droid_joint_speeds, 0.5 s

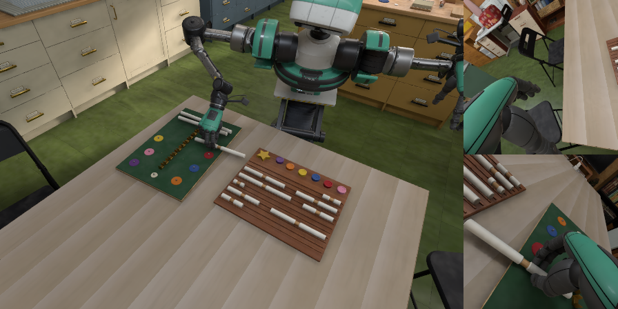R joints 66 98 -67 140 39 -54 71, 455 -319 29, 8 -2 -100, 99 -15 8, 10, tips 15 35 125, 24 61 125, 6 60 125, -10 40 62, -21 40 56. L joints 116 86 -58 119 86 -99 40, 454 366 318, 0 0 -100, -98 -18 0, 96, tips 15 12 123, 21 -106 124, 4 -106 125, -13 -107 122, -28 -104 102. Torso joints 129. Base. Camera 1214 -52 760, -69 -17 -70, -26 97 2

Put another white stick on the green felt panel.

[0.10, 0.15, 0.17, 0.00, 0.48, -0.05, -0.28, 1.00, 0.000, 0.000, 0.000, 0.000, 0.000, 0.000, 0.000, 0.000, 0.000, 0.000, 0.001, -0.008, -0.002, 0.001, -0.005, 0.00, 0.00, 0.00, 0.00, 0.00, 0.00, 0.00, 0.00, 0.000, 0.000, 0.000, 0.000, 0.000, 0.000, 0.000, 0.000, 0.000, 0.000, 0.000, 0.000, 0.000, 0.000, 0.000, 0.000, 0.000, 0.000, 0.000]
